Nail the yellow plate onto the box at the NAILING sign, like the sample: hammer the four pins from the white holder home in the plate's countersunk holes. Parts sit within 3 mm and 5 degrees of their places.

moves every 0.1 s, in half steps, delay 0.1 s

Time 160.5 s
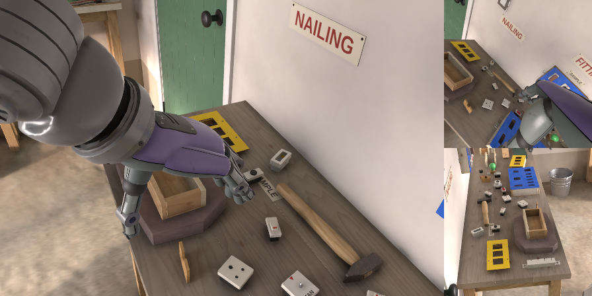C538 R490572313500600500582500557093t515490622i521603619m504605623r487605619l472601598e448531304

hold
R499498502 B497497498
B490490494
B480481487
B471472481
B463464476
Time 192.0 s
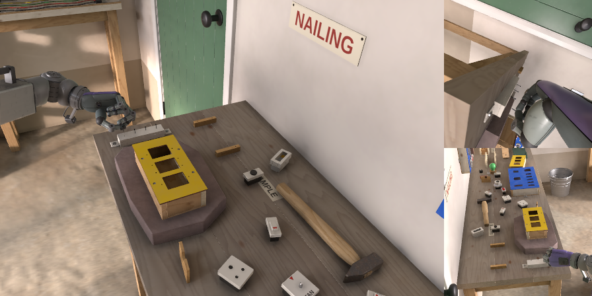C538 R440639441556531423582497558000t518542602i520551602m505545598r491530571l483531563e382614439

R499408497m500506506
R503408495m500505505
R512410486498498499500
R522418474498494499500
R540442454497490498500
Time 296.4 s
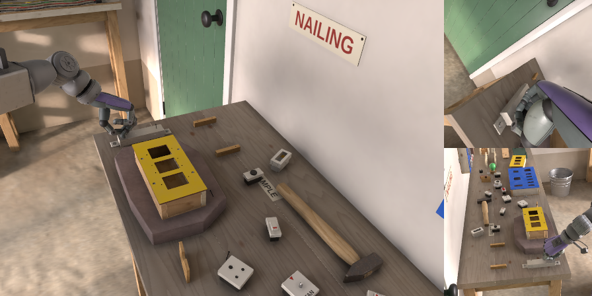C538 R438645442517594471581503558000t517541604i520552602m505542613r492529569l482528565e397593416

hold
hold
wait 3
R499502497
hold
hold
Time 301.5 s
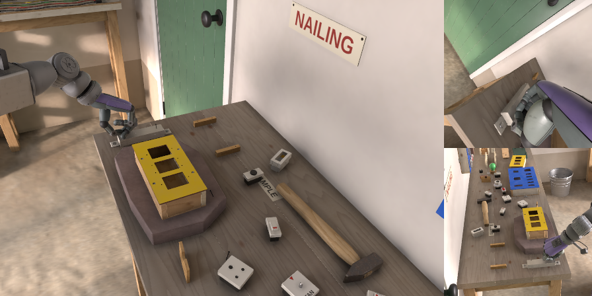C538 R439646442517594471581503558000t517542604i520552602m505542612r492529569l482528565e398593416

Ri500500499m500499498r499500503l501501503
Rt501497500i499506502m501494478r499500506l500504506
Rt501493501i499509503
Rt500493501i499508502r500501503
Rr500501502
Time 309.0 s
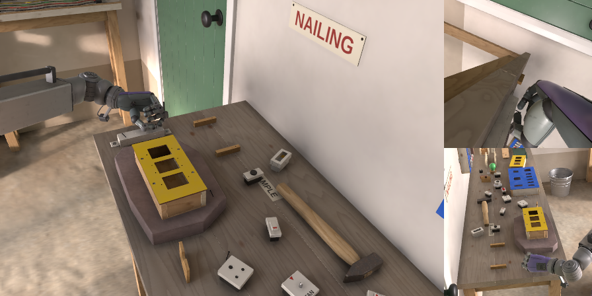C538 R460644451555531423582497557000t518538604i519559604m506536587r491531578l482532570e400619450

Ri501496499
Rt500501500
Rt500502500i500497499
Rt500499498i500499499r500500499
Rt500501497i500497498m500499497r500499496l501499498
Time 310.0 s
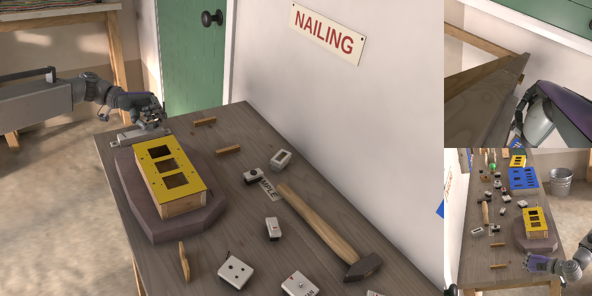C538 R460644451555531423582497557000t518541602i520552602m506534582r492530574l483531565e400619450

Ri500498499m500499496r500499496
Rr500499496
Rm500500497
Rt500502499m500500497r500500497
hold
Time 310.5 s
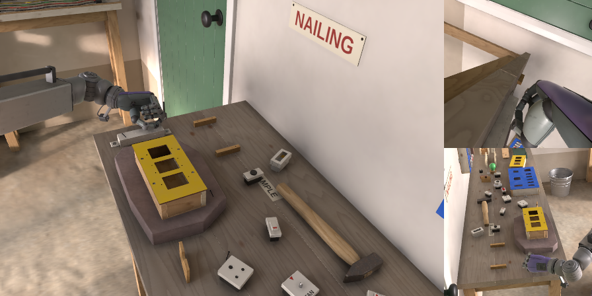C538 R460644451555531423582497557000t518542603i520552602m506533577r492529569l483531561e400619450

hold
R499496497
R499488497e500492500
R501478498e499482502
R501476498
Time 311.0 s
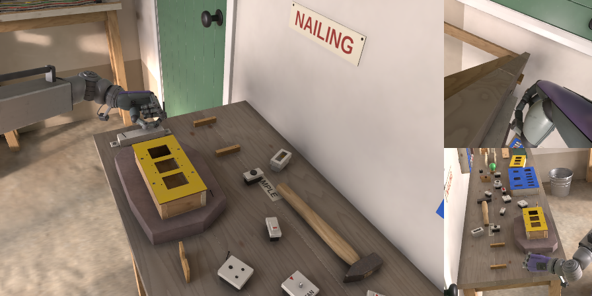C538 R460643451555531423582497557000t518542603i520552602m506533575r492529569l483531561e400619450

R498486499
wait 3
Rm499498500r500500497
Rm500501504
hold
Rm500501504
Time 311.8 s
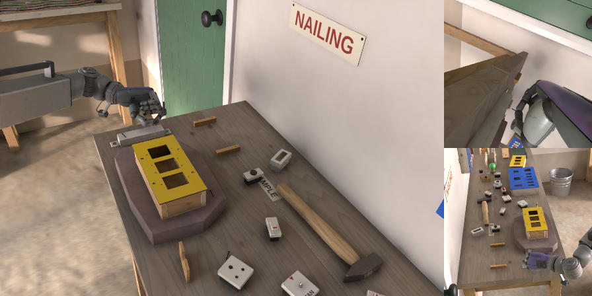C538 R460641451555531423582497557000t518542603i520552602m506532575r492529568l483531560e400616450

Rm499501504
Rm499502504
Rm500502504
Rm500502504
Rm500502504
hold
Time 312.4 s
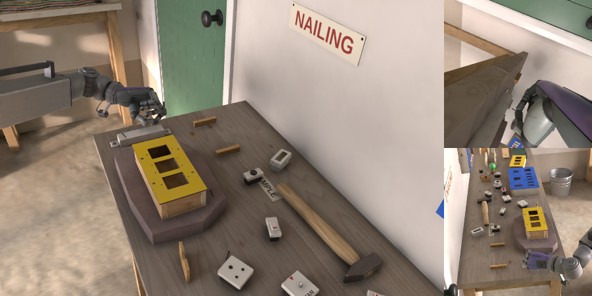C538 R460641451555531423582497557000t518542603i520552602m506535584r492529568l483531560e400616450

hold
R499486497m500506509
R499470497
R499446497m499506509
R501426498m499507509
R499412497m499508508
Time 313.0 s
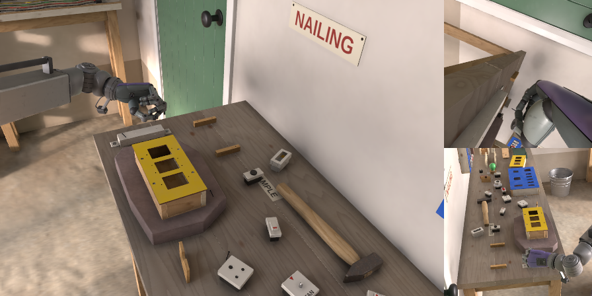C538 R460636451555531423582497557000t518542603i520552602m506541593r492529568l483531560e400612450

R501408496m500508508
R504410486498498499500
R510416473498496499500
R521438449497492498500
R529464430497488498500
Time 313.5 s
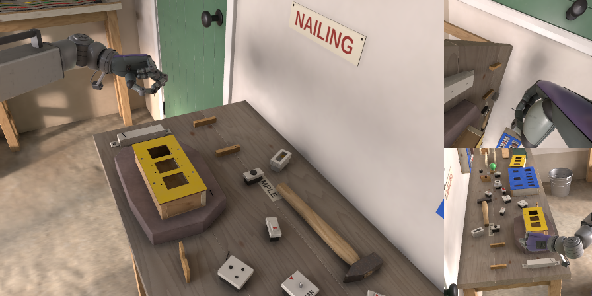C538 R461615449556531423581497558000t518542603i520552602m505551603r492529568l483531560e401593447

R536484416497484498500
R537494414497484498500
R538498413495484497500
R538500413495486497500
R537500414496486499500
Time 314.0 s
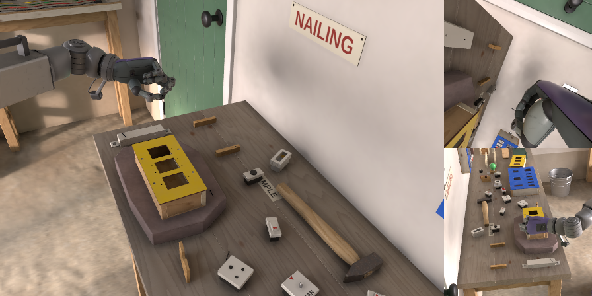C538 R470610430566527430573498568000t518542603i520552602m505551603r492529568l483531560e405590423

R537500414496486499500
R538500413497484498500
R538500413497484498500
R538498413497484498500
R537498414497486498500
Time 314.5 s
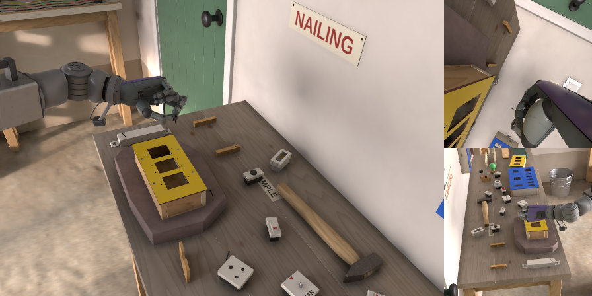C538 R480611409575524438564500577000t518542603i520552602m505551603r492529568l483531560e410591398

R536498416497486498500
R534500422497486498500
R527498441497490498500
R516500461498494499500
R509498479
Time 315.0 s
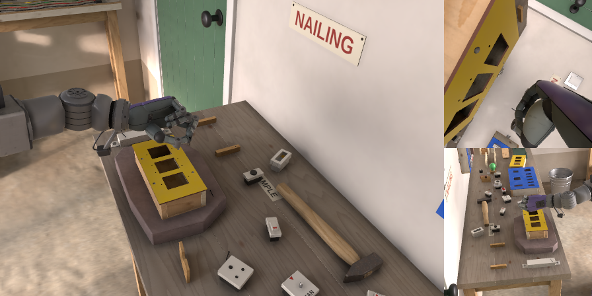C538 R489610391582521446555502584000t518542603i520552602m505551603r492529568l483531560e415592377

hold
R499498497
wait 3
Rm500495500
Rm500503504
Rm500504505
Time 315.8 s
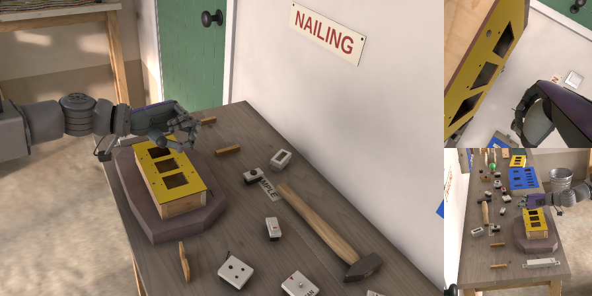C538 R490611388582520447554502584000t518542603i520552602m505550604r492529568l483531560e416592374

Rm500505505
Rm500503504
Rm500503504
Rm500503504
hold
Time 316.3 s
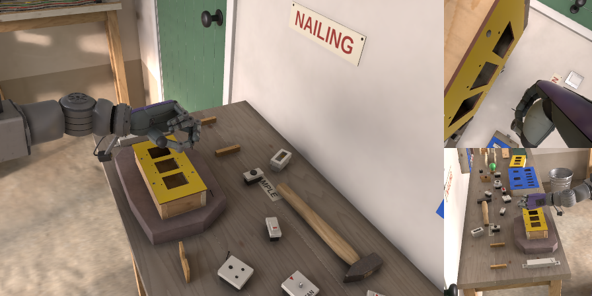C538 R490611388582520447554502584000t518542603i520552602m505555611r492529568l483531560e416592374

hold
Rm500494500
Rm500494500
Rm500494500
Rm500494500
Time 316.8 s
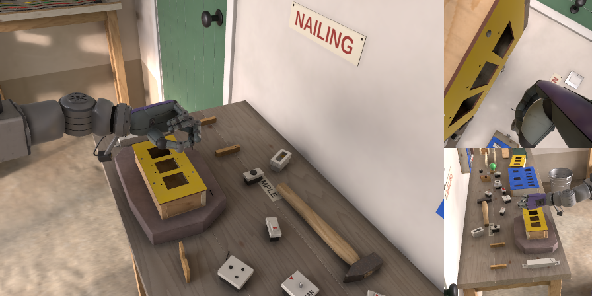C538 R490611388582520447554502584000t518542603i520552602m505553613r492529568l483531560e416592374

Rm500494500
Rm500494500
hold
hold
hold
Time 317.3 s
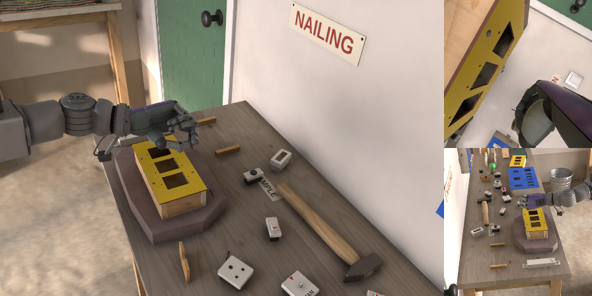C538 R490611388582520447554502584000t518543602i520552602m505545614r492529568l483531560e416592374

hold
Rm500497497
hold
Rm500497498
hold
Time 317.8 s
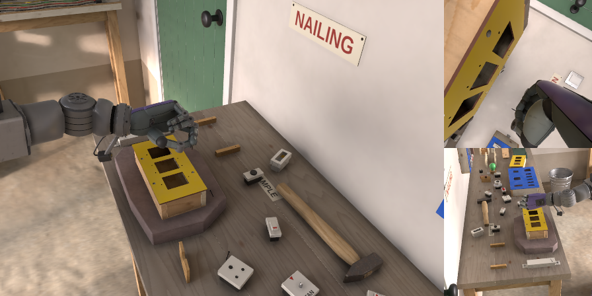C538 R490611388582520447554502584000t517542602i520552602m505542612r492529568l483531560e416592374

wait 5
Rl500498503
hold
hold
Rl501499504
Rl501500504
hold
hold
hold
hold
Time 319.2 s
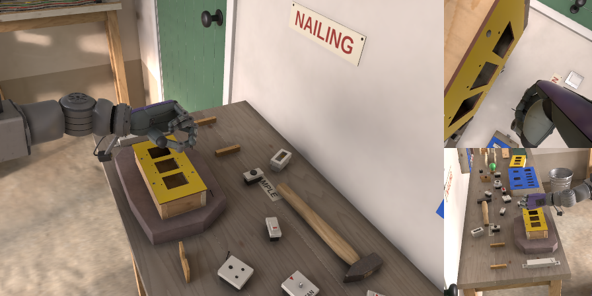C538 R490611388582520447554502584000t517542602i520552602m505541612r492529567l482528565e416592374

Rm500501501
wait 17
R501510498
R501524498502498497500
R499540497504498493500
R499548497505500492500
R499548497
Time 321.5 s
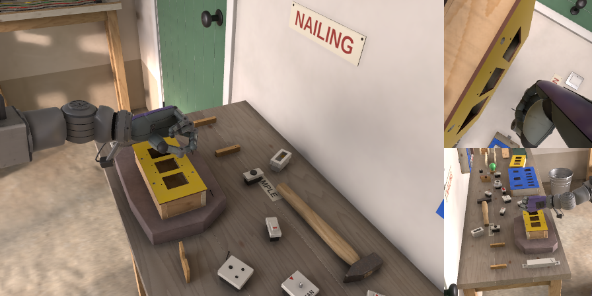C538 R490615388583519448553500585000t517542602i520552602m505542612r492529567l482528565e416596374

R499538497502500497500
R499526497
R499516497501500498500
hold
R499500497
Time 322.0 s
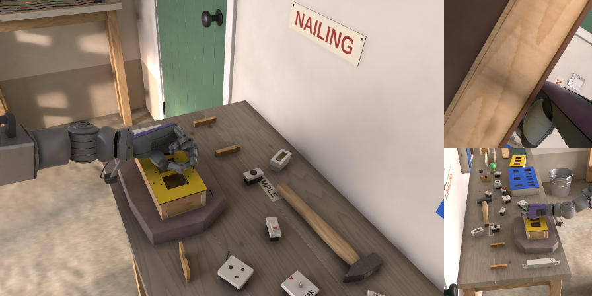C538 R490624388584517448553496585000t517542602i520552602m505542612r492529567l482528565e416605374

hold
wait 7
R498502499
R498510499e499510502
R499516497e500518500
R499514497
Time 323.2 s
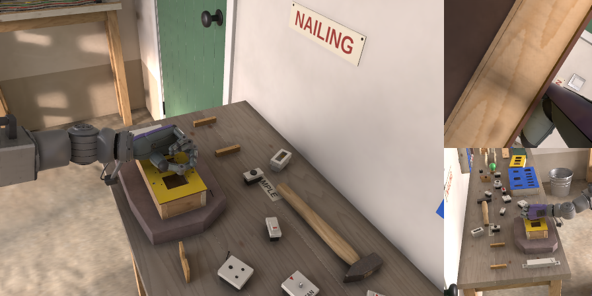C538 R490625388584517448553496585000t517542602i520552602m505542612r492529567l482528565e416606374

hold
Rm500502502
Rm500504503
Rm500505504
Rm499506505
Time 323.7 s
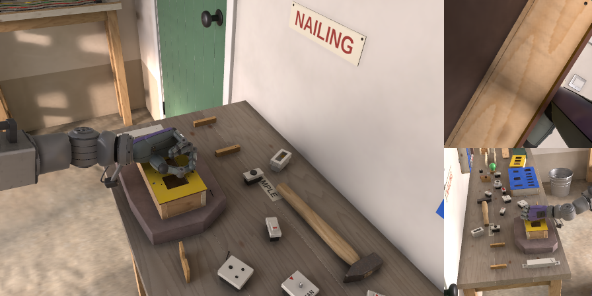C538 R490626388584517448553496585000t517542602i520552602m505541612r492529567l482528565e416608374

hold
Rm499501501
R501502498m501495496
R501504498m501492494
Rm501490492
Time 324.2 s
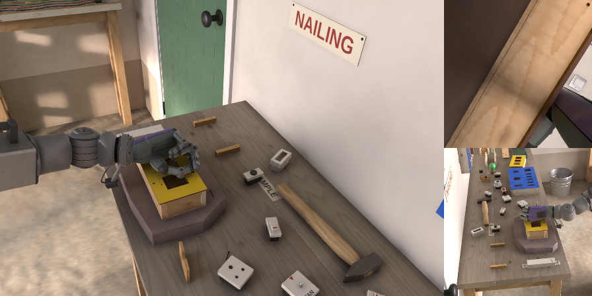C538 R490627388584517448553496585000t517542602i520552602m504547616r492529567l482528565e416608374

Rm500490492
Rm501492493
Rm501496496
Rm500503502
Rm499509507
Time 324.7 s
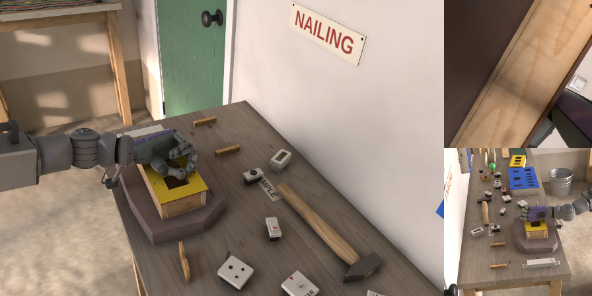C538 R490627388584518448553496585000t517541603i520552602m506535607r492529567l482528565e416609374

Rm499511508
Rm499509507
Rm500501501
Rm500497498
hold
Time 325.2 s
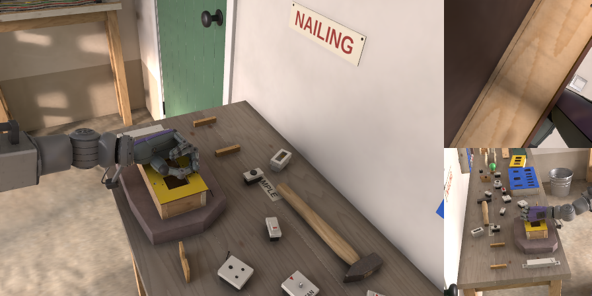C538 R490627388584518448553496585000t517542603i520552602m505547616r492529567l482528565e416609374

hold
hold
hold
hold
hold
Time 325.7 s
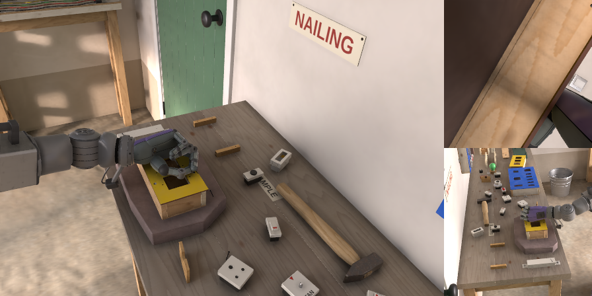C538 R490627388584518448553496585000t517542603i520551602m505543613r492529567l482528565e416609374

hold
hold
R499498497
R499496497
hold
R499496497
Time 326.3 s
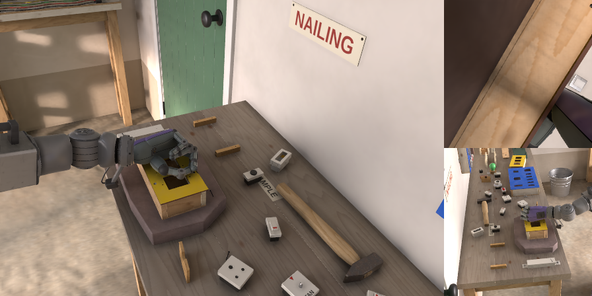C538 R490627388584518448553496585000t517541603i520552602m505543613r492529567l482528565e416609374

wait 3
R501496496
R504494491
R504494483
R505496477
R505498474
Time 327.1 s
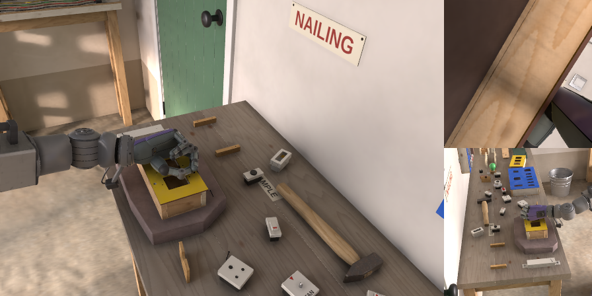C538 R490626387584517448553496585000t517541603i520552602m505543613r492529567l482528565e416608373

R507498476
R507498476
R507498476
R505500477
R503500481
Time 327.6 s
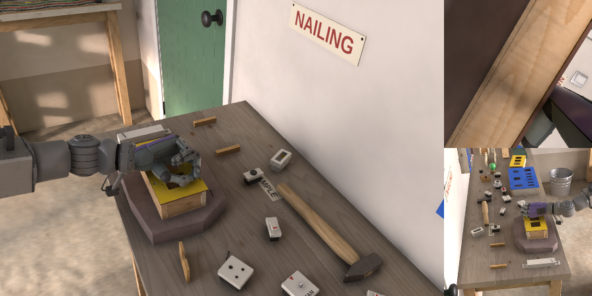C538 R492626381584517448553496585000t517541603i520552602m505543613r492529567l482528565e417608368

hold
hold
R499498497
hold
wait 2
Rm501497497
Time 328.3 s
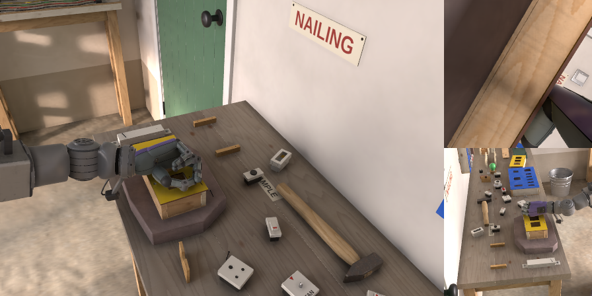C538 R492626379584517448553496585000t517541603i520552602m505543613r492529567l482528565e417608366

hold
Rm501497497
Rm501497497
Rm501497497
Rm501497497
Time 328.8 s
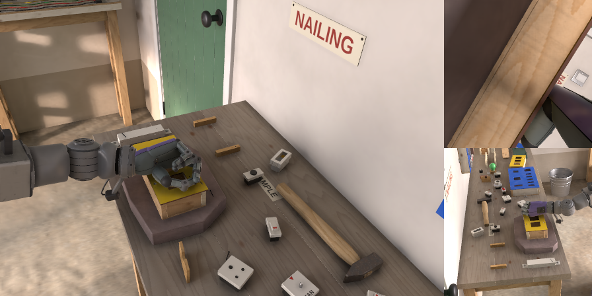C538 R492626379584517448553496585000t517541603i520551602m506541610r492529567l482528565e417608366

Rm501497497
Rm501497497
Rm501497497
Rm501497497
hold
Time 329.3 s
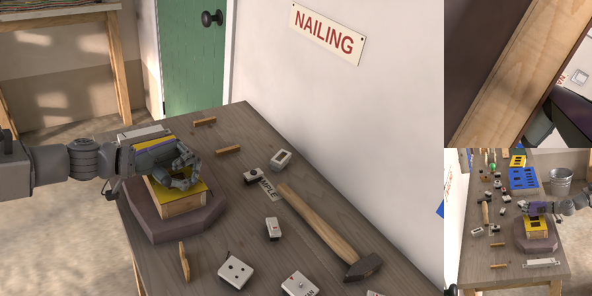C538 R492626379584517448553496585000t518542603i520551602m506538608r492529567l482528565e417608366

Rm500498498
hold
Rm500499498
hold
hold
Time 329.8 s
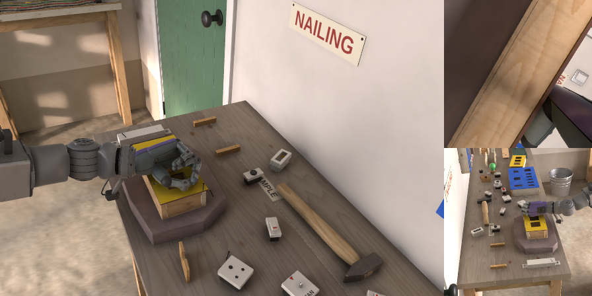C538 R492626379584517448553496585000t518542603i520551602m506538607r492529567l482528565e417608366

Rm500498498
hold
hold
hold
hold
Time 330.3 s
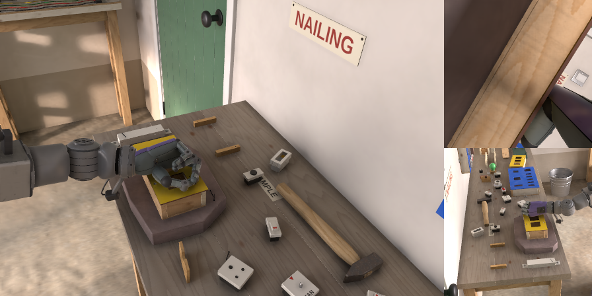C538 R492626379584517448553496585000t517541603i520552602m506538607r492529567l482528565e417608366

hold
hold
hold
hold
hold
R501486498m500498498
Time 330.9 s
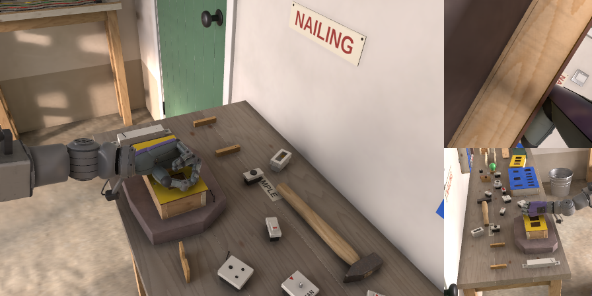C538 R492626379584517448553496585000t517541603i520552602m506538607r492529567l482528565e417608366

R501470498
R499448497
R499432497502500501500
R497428498503498509500
R495432497507496519500
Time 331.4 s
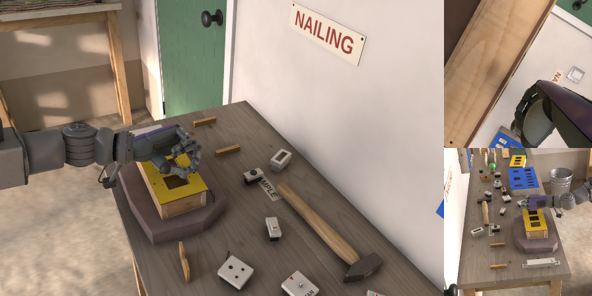C538 R492616379584519448553496585000t517541603i520552602m506538607r492529567l482528565e417601365

R493448496511494527500
R492466497514494533500
R494480498515492536500
R494486498516492537500
R492488497516492537500
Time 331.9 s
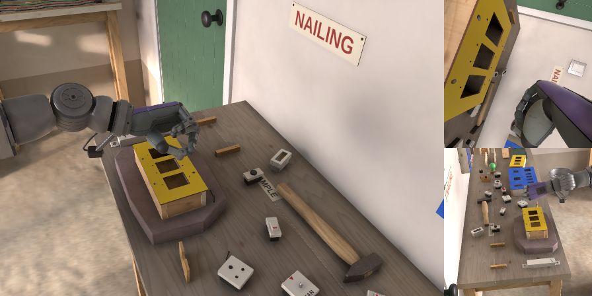C538 R491607379578544456549501587000t517541603i520552602m506538607r492529567l482528565e418582362

R491488499516492537500
R494488498516492537500
R495488497515490539500
R495488497515490539500
R494488498516492537500
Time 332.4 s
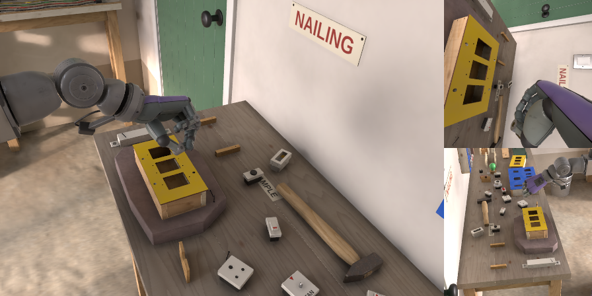C538 R489606379562572468542504591000t517541603i520552602m506538607r492529567l482528565e426569356

R494488498516492537500
R494490498516492537500
R495490497515492539500
R496490495515492539500
R496490495515492539500
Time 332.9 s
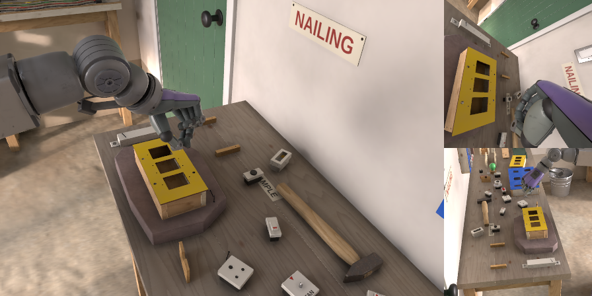C538 R486604380538591483534504594000t517541603i520552602m506538607r492529567l482528565e437560351

R496492495515492536500
R497492498515492536500
R497492498515492536500
R497492498512494532500
R497494498510496525500
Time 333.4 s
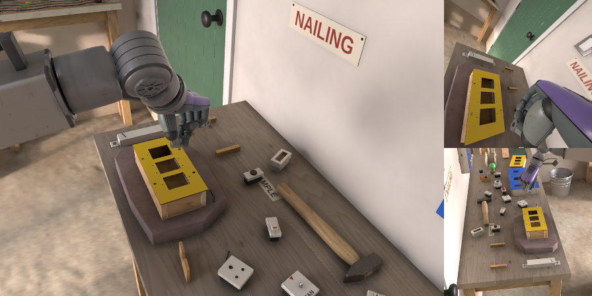C538 R484603380509600497526501596000t517541603i520552602m506538607r492529567l482528565e452556345

R498496496505498515500
R499498497
hold
hold
hold
Rt500502499i500498499
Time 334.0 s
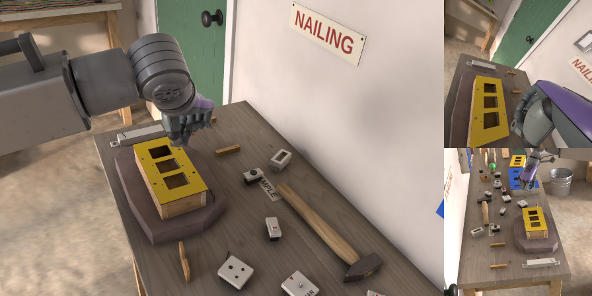C538 R484602380500600500525500597000t517541603i520552602m506538607r492529567l482528565e457556344

Rt501495507i498507510m500499497r499500502l501501502
Rt499471518i495532519m500498488r499501505l501502503
Rt495455518i495547515m501498484r499501506
Rt497457512i497543506m501499483
Rt500476503i500524498m500501491r500501503l501501501
Rt503488499m500501496r500501503l501501501
